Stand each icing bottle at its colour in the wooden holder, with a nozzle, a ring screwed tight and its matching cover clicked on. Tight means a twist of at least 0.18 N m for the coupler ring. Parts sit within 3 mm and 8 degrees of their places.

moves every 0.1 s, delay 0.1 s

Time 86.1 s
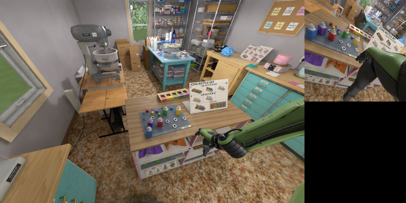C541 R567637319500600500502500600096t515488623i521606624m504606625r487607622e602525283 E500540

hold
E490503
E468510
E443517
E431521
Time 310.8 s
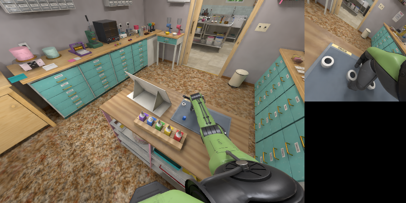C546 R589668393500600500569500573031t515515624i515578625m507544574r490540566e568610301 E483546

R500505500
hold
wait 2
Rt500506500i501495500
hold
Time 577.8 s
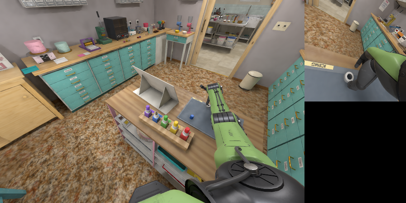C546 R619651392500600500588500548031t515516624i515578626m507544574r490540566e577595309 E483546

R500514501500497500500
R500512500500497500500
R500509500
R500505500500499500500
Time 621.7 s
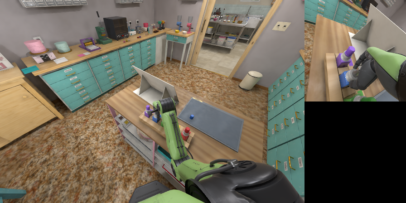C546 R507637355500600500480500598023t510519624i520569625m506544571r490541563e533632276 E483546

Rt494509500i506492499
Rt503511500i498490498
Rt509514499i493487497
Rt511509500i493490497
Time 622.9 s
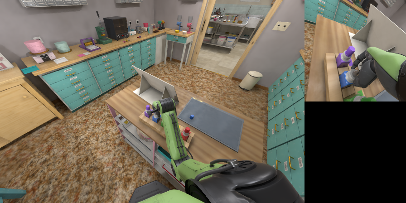C546 R506637354500600500480499598012t503526624i523562625m506544571r490541563e533632276 E483546

Rt512511498
Rt509505499i499495498
Rt508497500i500503499
Rt507493501i500506500
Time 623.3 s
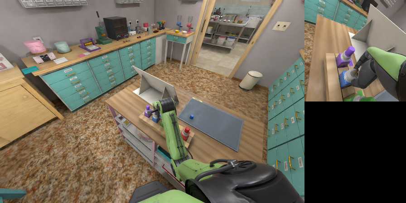C546 R506637355500600501480499598014t508525624i516564625m506544571r490541563e532632276 E483546

hold
Rt502497500
hold
hold
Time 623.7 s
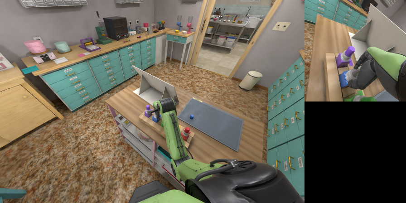C546 R507637355500600500480500598023t515519624i516569625m506544571r490541563e533632276 E483546

hold
Rt500502500i499503500m500500502r500499502
Rr500499503
Rm500500502
R500492500m500500502
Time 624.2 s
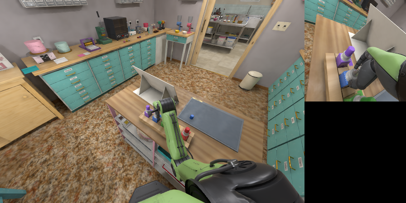C546 R507637355500600500480500598023t515520624i515572625m506544572r490540565e533632276 E483546

R500480500
R500472500
R500471500499500499500
R500474500
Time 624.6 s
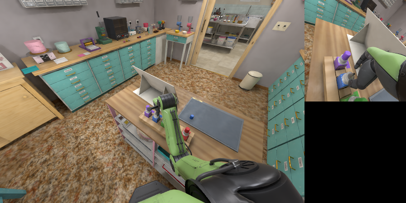C546 R507628354500600500480500598023t515520624i515573625m506544574r490540566e532630280 E483546

R499478500
R499486500
hold
hold
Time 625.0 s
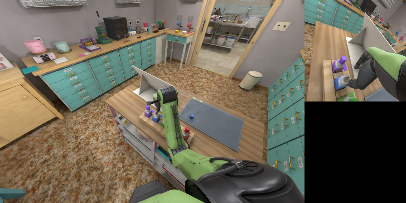C546 R507621355500600500480500598023t515520624i515573625m506544574r490540566e530627287 E483546

R500500500
hold
Rt500499501i500503501m500500502
Rt500491502i501510502m499501515
Rt500481502i504522502m498518539
Rt501477500i505526499m499547547
Rt500477497i507521497m499559534
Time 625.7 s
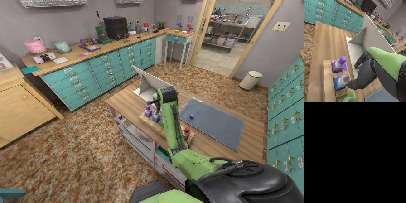C546 R507621355500600500480501598038t515512626i516584627m505545591r490540566e530627287 E483546

Rt500484497i506512497m502546513
hold
Rm501507499
Rt500501500i500497501m500499500
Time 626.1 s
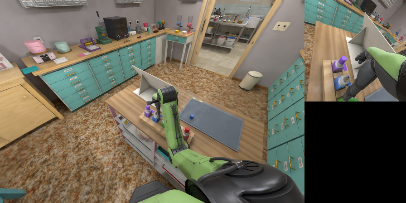C546 R507621355500600500480501598096t515488623i524606624m506604626r490540566e530627287 E483546

R511500496500505500500t500510501i500487501m500489500
R526500491501512501500t500516501i500486501m500488500
R540501488502519501500t500515501i500488500m500488500
R549501488502523500500t500513500i500489500m500488500
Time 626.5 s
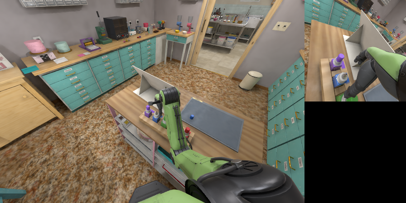C546 R512621353500600500488500599083t515497624i524594626m506596625r490540566e535628286 E483546

R553504491502525499500t500514500i500488500m500488500
R552508495501526499500t500513500i500489500m500488500
R549515499499527500500t500512500i500489500m500488500
R546521503497527501500t500501500i500499500m500499500
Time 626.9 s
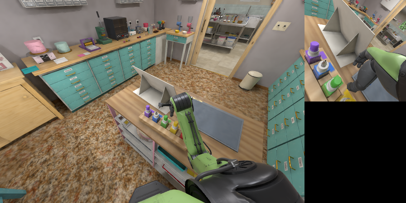C546 R532623349500600503524497597053t515514624i524581626m506582625r490540566e556628281 E483546

R545526507497527501500i500499500m500499500
R545528511499526500500t500502500i500496500m500496500
R545528514500524500500m500495500
R545527517500522499500i500496500m500495500
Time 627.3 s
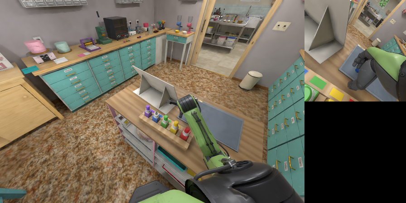C546 R551633351499600500559501580046t515516624i524576626m506577625r490540566e571624278 E483546

R542525520500519499500t500503500i500498500
R537523521501516500500t499500500i500500499
R530519518501512500500t500501500i500500499
R524514514501508500500i500501500
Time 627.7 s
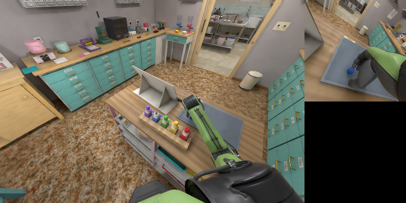C546 R569644359500600500580501560036t515521624i524572625m506572625r490540566e577620279 E483546

R515508509500504500500
R506502503500502500500
hold
R500499499
